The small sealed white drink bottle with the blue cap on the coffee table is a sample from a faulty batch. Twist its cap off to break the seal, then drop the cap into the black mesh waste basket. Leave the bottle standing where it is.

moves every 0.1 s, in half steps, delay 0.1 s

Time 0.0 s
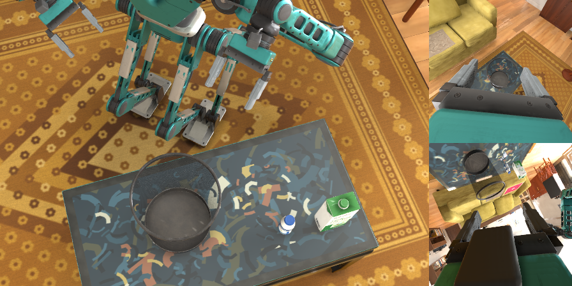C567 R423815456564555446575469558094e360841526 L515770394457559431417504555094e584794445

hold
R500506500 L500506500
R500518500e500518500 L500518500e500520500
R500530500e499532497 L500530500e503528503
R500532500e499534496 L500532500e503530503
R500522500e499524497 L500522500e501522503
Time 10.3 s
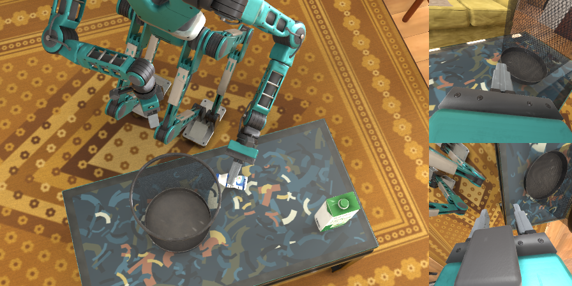C567 R462878432507599485535484408055e396841476 L524911390464533413407501538000e568857498

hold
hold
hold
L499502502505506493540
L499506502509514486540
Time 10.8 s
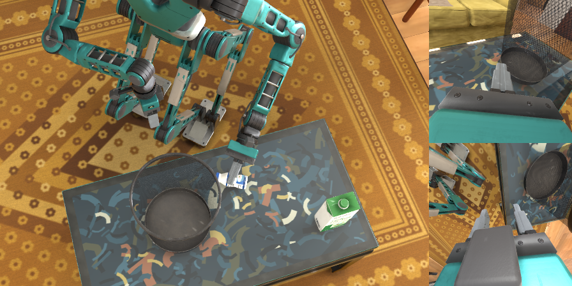C567 R462878432507599485535484408055e396841476 L524911390463535414408502540000e568856498

L501508504513520481540
L500510506514524479540
L500508506512524477540
L501508509511524476540
L502508511509526475537
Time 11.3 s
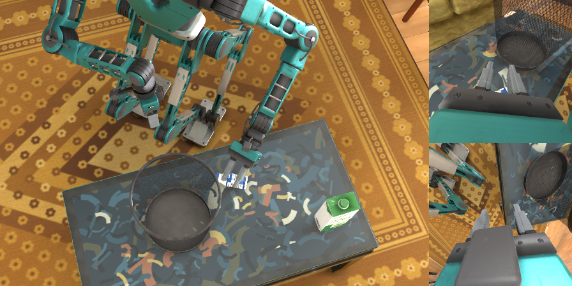C567 R462878432507599485535484408055e396841476 L524913392455552427421514559041e578848489

L502510511509526474500
L502508511509524474500
L504508512509524474500
L504508512507524473500
L504508512507524473500
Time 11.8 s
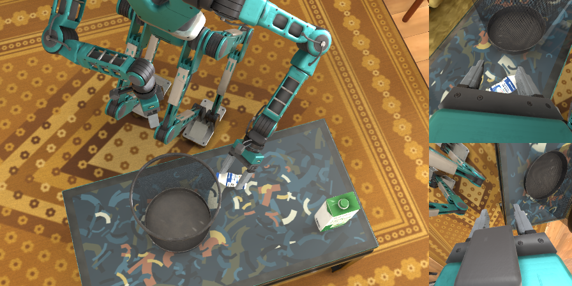C567 R462878432507599485535484408055e396841476 L525916396456570443442526577069e584839479

L504508512507522473500e512474466
L504508512506522472500
L506506513507522473500
L505504510507522473500
L505506510506520470500
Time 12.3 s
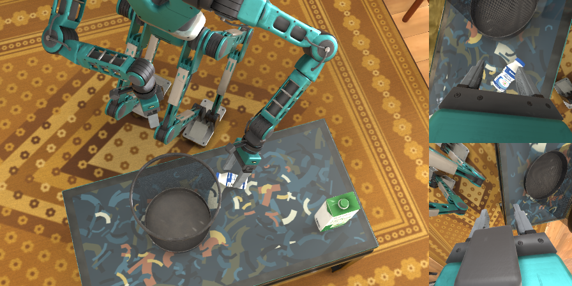C567 R462878432507599485535484408055e396841476 L526918399465584457469532589069e586833470

L507506511506520470500
L507506511508518471500
L506506508509518469500
L506504506509516467500
L506504506509514467500
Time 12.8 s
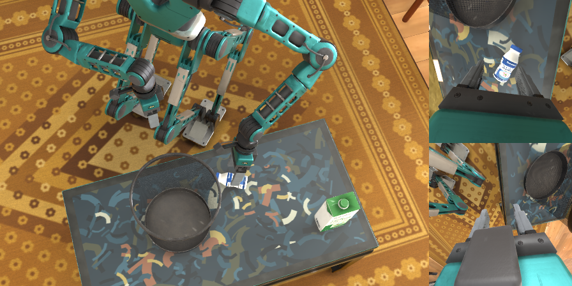C567 R462878432507599485535484408055e396841476 L528919401486594469494531595069e584833463

L506502506511514468500
L505502504513512469500
L506502502513508469500
L506502502513506469500
L504500499513504469500
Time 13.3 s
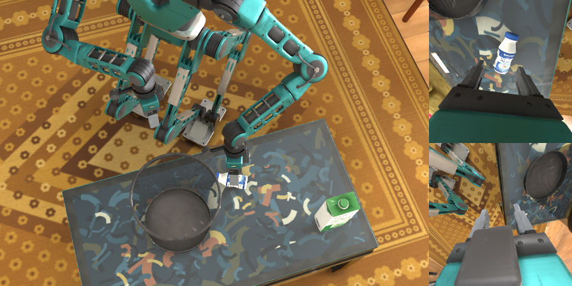C567 R462878432507599485535484408055e396841476 L529920402513597480512518598069e577840456

L503500497513502470500
L503500497511500476500
L503500499508500484500
L500500500505500491500
hold
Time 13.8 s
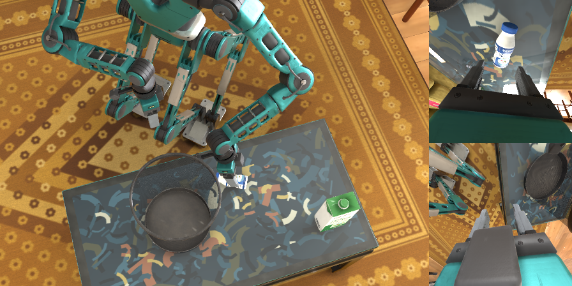C567 R462878432507599485535484408055e396841476 L530920402531594489515507599069e569847451

L500500500
hold
L502502501
L504520499
L509538499
L506550500
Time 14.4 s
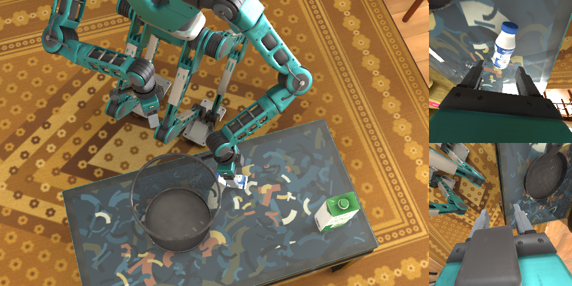C567 R462878432507599485535484408055e396841476 L531924402531594489515506599069e568848451

L504552499
L501548498
L501542498
L500534500
L502524501
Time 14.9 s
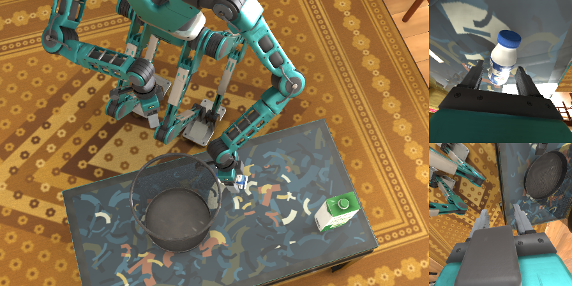C567 R462878432507599485535484408055e396841476 L532937402531594489515506599069e564853452

L500512500
hold
hold
L500500500499500502460
L502500501500500500460
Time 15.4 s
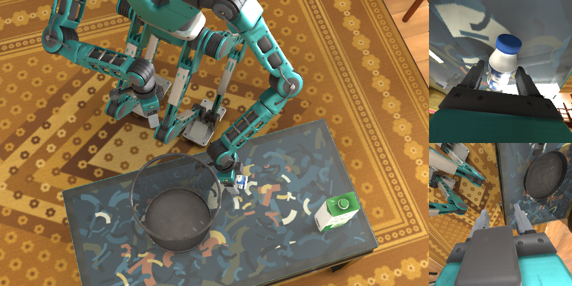C567 R462878432507599485535484408055e396841476 L532938402531594489515507599069e563853453

L502500501500500500460
L500500500500500500460
L500500500500500500460
L500500500500500500460
L500500500500500500490
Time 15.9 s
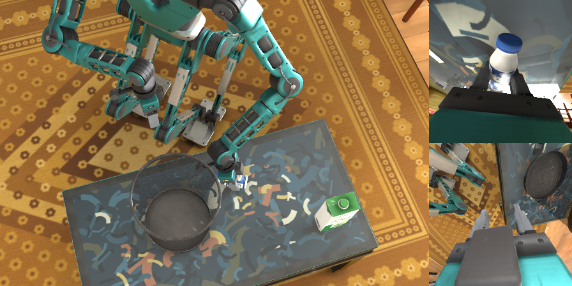C567 R462878432507599485535484408055e396841476 L532938402531594489515507599042e563853453

L500500500500500500490
L500500500500500500490
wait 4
R500502500502500501500 L500478500e507494505
R501504498 L497454501499500502500
R503506499502500501500 L488444504497498508500
R503506499504500501500 L475446510497496516500
R501506498504500501500 L460460518494494523500
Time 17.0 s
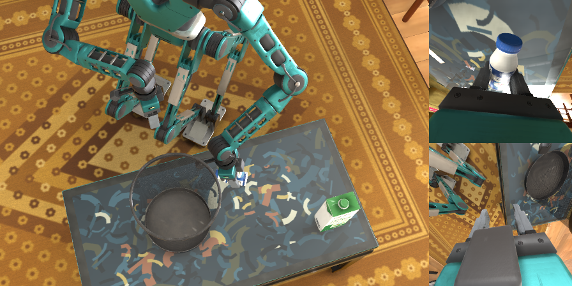C567 R463879432506599487536485408055e397841475 L530929403527595488514509599042e569848453

R501506498 L450476523491492531500
R501506498504500501500 L448484522492490533500
R503506499 L446486521492490535500
R503506499504500501500 L446488521492490535500e516500533
R500508500 L448488522492490533500
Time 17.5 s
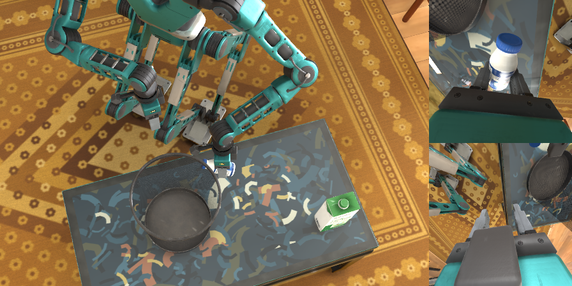C567 R463881432505599490536489407055e399841475 L514922409496598480500520598042e574846460

R501508498503500503500 L448490520492490533500
R501508498503500503500 L449492518492488535500
R501506498504500501500 L451492519494488536500
R500506500 L450490521494488534500
R503506499504500501500 L448490520494488534500
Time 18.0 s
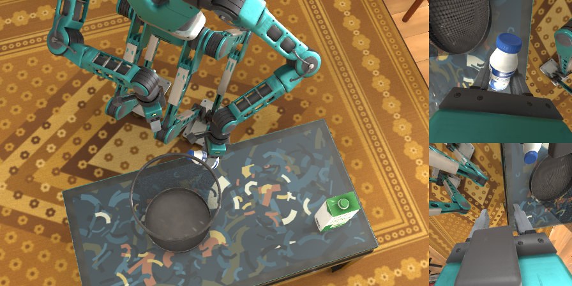C567 R463883431503600493536493407055e400841474 L500919414467590472481523595042e576848470

R501506498 L448492520494490534500
R500506500502500501500 L449492518494490534500
R500506500504500501500 L449490518494488534500
R500506500 L449490518494488534500
R500504500502500501500 L448490520496488535500
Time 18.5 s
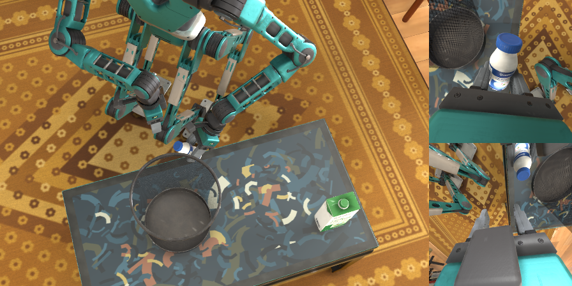C567 R463885431502600496536496407055e402841474 L487917419445575463465520592042e572854483

R500504500502500501500 L448488522496490535500e471526551
R502504501502500501500 L448488522496490535500e465528558
R500504500502500501500 L447486519494488536500e464524549
R500504500504500501500 L444484521494490534500e470518530
R502504501 L446484521495490532500
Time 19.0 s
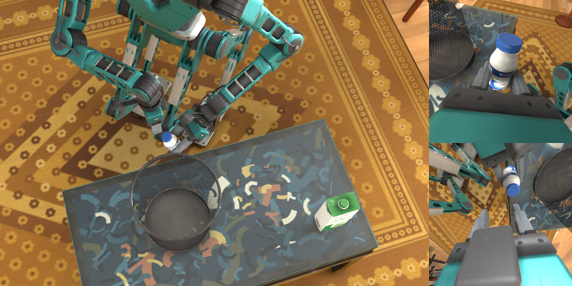C567 R463886431501600499536499407055e403841474 L471913425427549453450508586042e564861496

R501504498 L450484521496492530500
R498504499501500503500 L458484517496494524500
R500504500 L468488512498496518500
L482494509499498510500
hold
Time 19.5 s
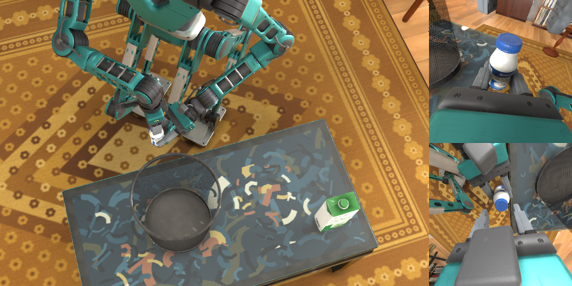C567 R464887431500600500536500407055e404841473 L461910429422532447444500583042e560863497

hold
hold
R497512501
R497522501
R497526501
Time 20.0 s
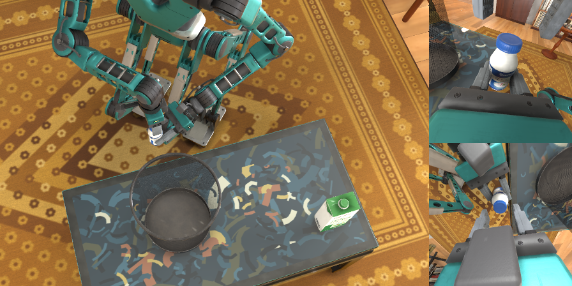C567 R463890431500600500536500407055e404841474 L461910429422532447444501583042e560863497

R499526502501500498500
R497522501
R500518500
R500510500
hold
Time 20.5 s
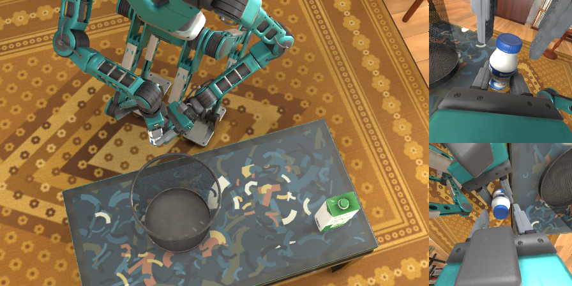C567 R463895431500600500536500407055e404843475 L461910429422532447444501583042e560863497

R500500500500500500460
R500500500500500500460
R500500500500500500460
R500500500500500500460
R500500500500500500460
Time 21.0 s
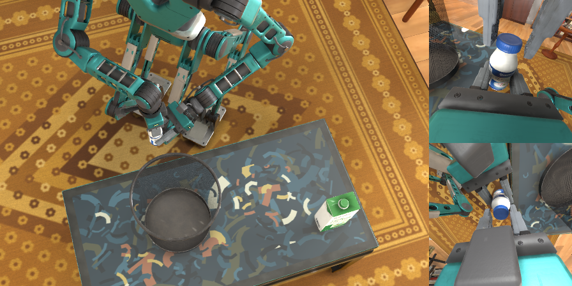C567 R463895431501600500536500407033e404843475 L461910429422532447444501583042e560863497

R500500500500500500467
hold
hold
R500498500500474500500
R500498500500444500500
R499500502500416500500
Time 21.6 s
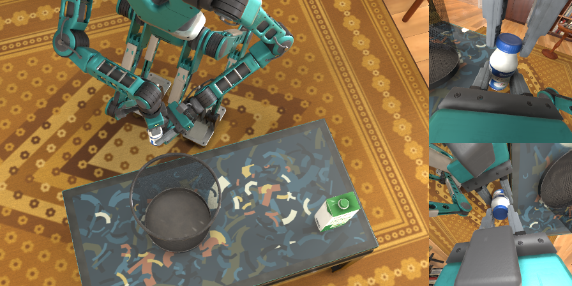C567 R463895431501600500547500412032e403842474 L461910429423532446443501582042e558864499

R499500502500398500500
R499498502499392502500
R499498502499394502500
R499498502500396500500
R499498502500394500500
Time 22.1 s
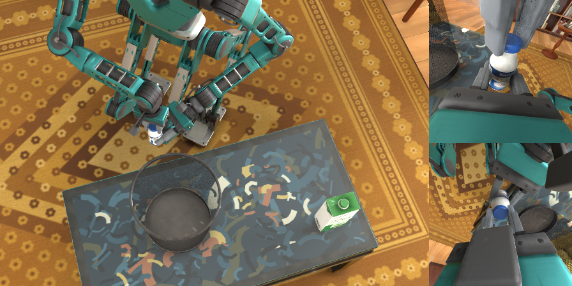C567 R463895431500600500599500487032e401835471 L461910429422532447444501583042e559863497

R499498502500394500500
R499498502500396500500
R497498501500396500500
R497498501500394500500e498486493
R497498501500394500500
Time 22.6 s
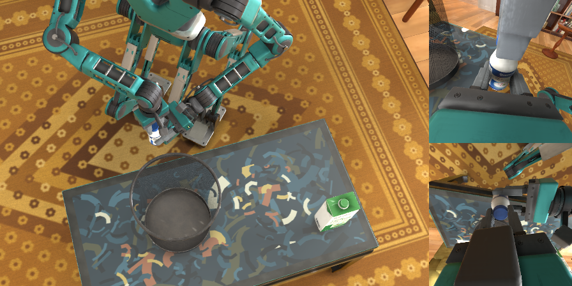C567 R463894431501600499565500576032e400829468 L460910429422533447444501583042e559864498

R497498501502394501500
R497498501502396501500
R497498501500396500500
R497498501500396500500
R496498501500396500500
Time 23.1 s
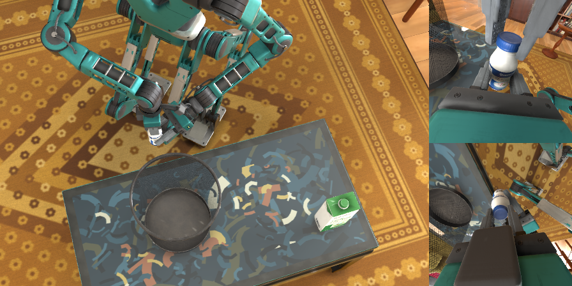C567 R463894431501600499471501596032e400824466 L460910429422533447444501583042e559864498

R496498499500394500500
R496498499499394502500
R498498499499396502500
R498498499502396501500 L501500503499500502500
R498498499500394500500
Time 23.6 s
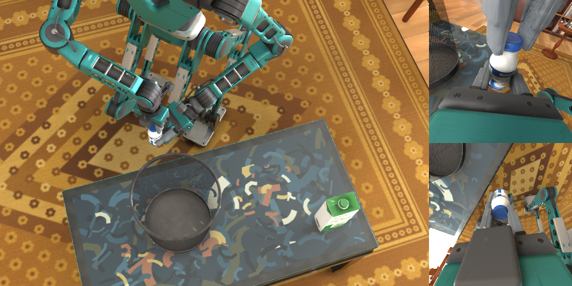C567 R463894431501600500401501517032e400820465 L461910429422533447444500583042e559864497

R498498499500396500500
R498498499499396502500
R498496499499404502500
R500492500500440500500
R501490498
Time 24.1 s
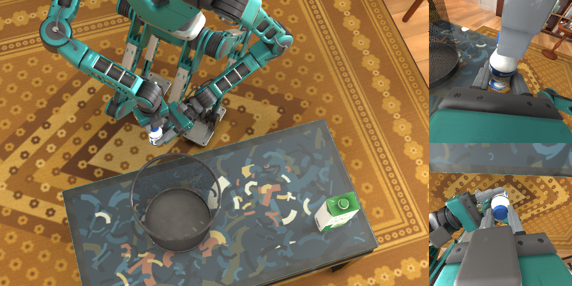C567 R463893431501600500423501437032e400816464 L461910429422532447444500583042e559863497

hold
R499498502500500500500
L501498498
R500500500
hold
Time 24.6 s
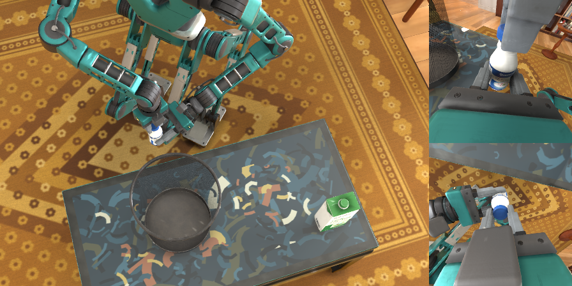C567 R463892431501600500424501436032e400816464 L461910429422532447444500583042e560863497

R502492501
R500482500 L503500499
R500478494498500499500 L513500492
R501478490494502498500 L529500485500498500500
R503474484491502497500 L542500477500496500500
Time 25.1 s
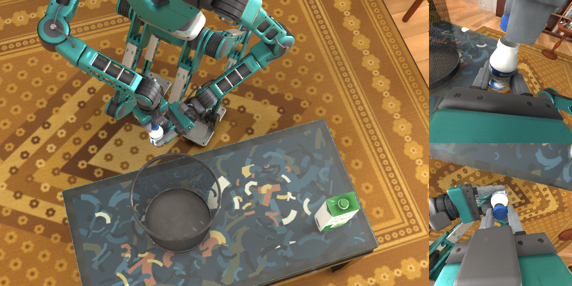C567 R463889431501600499423500436032e399813464 L463910428422532447444500583042e562862495

R504470478489502496500 L552498472500494500500
R502468475489502496500 L563498465500492500500
R503466473489502496500 L572500459500490500500
R504464470487504495500 L579502451500486500500
R505462468485504495500 L584500447500482500500
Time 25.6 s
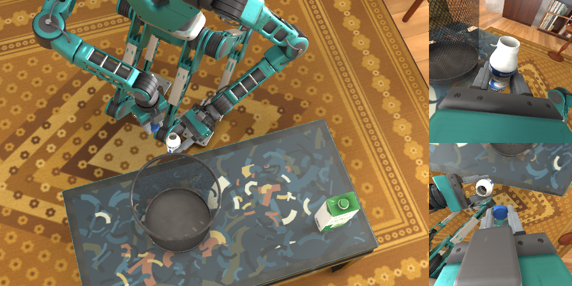C567 R464880424505599488422497438032e397808463 L480910418426532441438500578042e573854488

R506462466486502493500 L589500446500478500500e522476504
R508464465486502493500 L589500446500476500500e513484511
R506466464486504493500 L589500446498474499500e507490515
R506466464486504493500 L589500445498472499500e502496518
R508466460486502493500 L589502445500468500500e494506523
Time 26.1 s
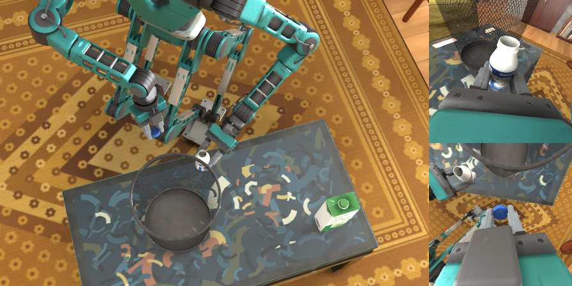C567 R466869413511596473419493441032e396804463 L507910402443532425420500560042e577849489

R510468459486502493500 L590504443500466500500e484514526
R512472460486502491500 L590506443500466500500e476524527
R511474457486502491500 L589506445500464500500
R511476457486502491500 L587508446500462500500
R513478456486502491500 L585508445500464500500
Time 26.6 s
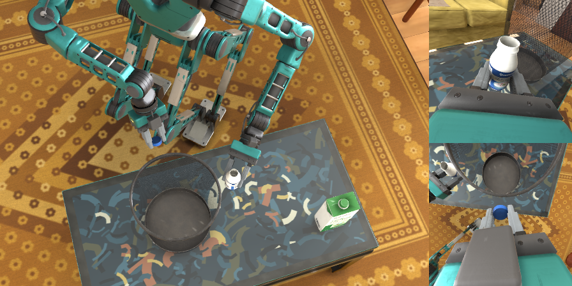C567 R469861403517591462418492444032e398803463 L530911388468532411406500534042e569856495

R514482454487502489500 L582510446500464500500
R514486454487502489500 L579512449500462500500
R514490454487502489500 L576516453501462498500
R517492453487500489500 L574522452501464498500
R514494454489500490500 L572530451500464500500
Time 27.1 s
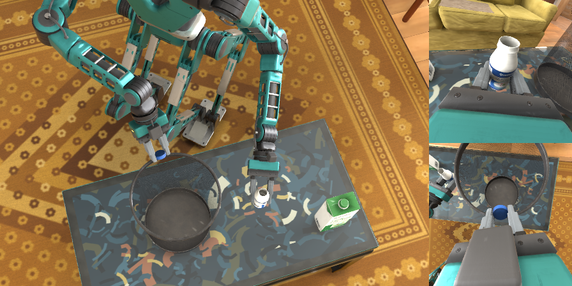C567 R473857390526583451416494446032e402805462 L553915373500532405400500500042e549870492

R513498458489502490500 L567534454500466500500
R513500462491500490500 L557540459500474500500
R512500466492500493500 L545542463500480500500
R513502470492500493500 L533542471501484498500
R509504475492502493500 L522540480501490498500
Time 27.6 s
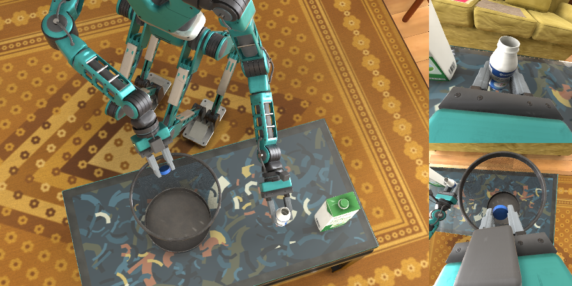C567 R477857379532576444416496447032e407809461 L569925362524532408403500474042e543872474

R507504479494500494500 L513534488
R506504483495500496500 L509524493502498501500
R501502490 L505512498
R501500496 L501502498500500500500
hold
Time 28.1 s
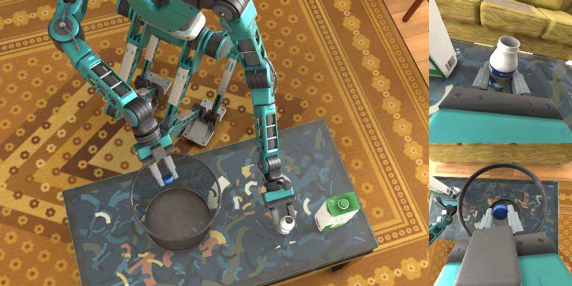C567 R478858374535572440415497447032e409811461 L572932360528532410404500471042e546869467

hold
R499500502500500500534 L500500500500500500532
hold
hold
hold
